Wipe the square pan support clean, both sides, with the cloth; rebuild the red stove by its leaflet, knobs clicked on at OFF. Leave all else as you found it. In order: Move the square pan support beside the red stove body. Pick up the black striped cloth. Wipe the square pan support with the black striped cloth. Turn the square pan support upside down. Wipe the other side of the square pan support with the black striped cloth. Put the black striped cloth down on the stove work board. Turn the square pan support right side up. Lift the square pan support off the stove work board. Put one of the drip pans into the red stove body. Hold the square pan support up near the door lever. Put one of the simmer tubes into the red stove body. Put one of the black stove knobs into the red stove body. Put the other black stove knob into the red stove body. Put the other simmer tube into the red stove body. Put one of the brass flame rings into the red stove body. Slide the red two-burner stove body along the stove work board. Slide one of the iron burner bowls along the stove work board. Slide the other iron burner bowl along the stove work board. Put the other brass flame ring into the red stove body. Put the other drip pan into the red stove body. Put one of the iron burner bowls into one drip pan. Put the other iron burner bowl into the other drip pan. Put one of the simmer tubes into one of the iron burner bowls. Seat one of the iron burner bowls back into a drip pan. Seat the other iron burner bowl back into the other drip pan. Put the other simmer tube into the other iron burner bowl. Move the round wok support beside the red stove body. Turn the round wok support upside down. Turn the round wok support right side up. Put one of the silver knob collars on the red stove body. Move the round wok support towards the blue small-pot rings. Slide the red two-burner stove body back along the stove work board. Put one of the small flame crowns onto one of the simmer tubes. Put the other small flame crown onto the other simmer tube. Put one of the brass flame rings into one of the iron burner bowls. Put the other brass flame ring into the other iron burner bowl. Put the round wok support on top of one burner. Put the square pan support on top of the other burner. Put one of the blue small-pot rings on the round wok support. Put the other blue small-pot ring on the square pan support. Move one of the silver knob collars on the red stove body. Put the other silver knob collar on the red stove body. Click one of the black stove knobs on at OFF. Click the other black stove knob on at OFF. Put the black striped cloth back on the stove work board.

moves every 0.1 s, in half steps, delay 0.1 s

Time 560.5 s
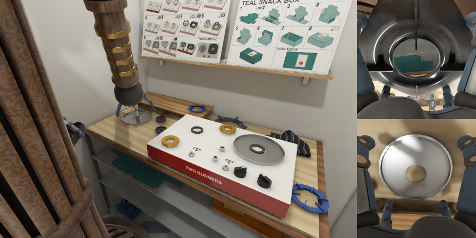C528 R429628509499600500468499595195t500382675i617500675m500617675r383500675e452559408 L359616413512598513401513495195t500626667i627500667m500373667r373500667e321536305

R490462480499442498500 Lt494458511
R490468480499446498500 Lt494458511
R492476488500462500500 Lt494458511
R496486493500478500500 Lt494459511
R500494496 Lt494459511
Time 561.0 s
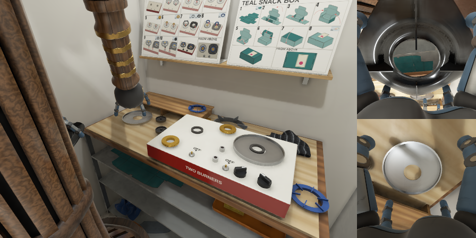C528 R426619505500600501429500571195t500382675i617500675m500617675r383500675e453560405 L359616413512598513401513495195t500626667i627500667m500373667r373500667e321536305

R501498497 Lt494458511
R501498497500500500500 Lt494458511
Lt494458511
Lt494458511
Rt500501500 Lt494459511
Rt500502501i498500501m500499501r501500501 Lt494459511
Rt500504502i496500502m500496502r504500502 Lt494458511
Rt500506503i494500503m500494503r506500503 Lt494458511
Rt500506503i494500503m500494503r506500503 Lt494458511
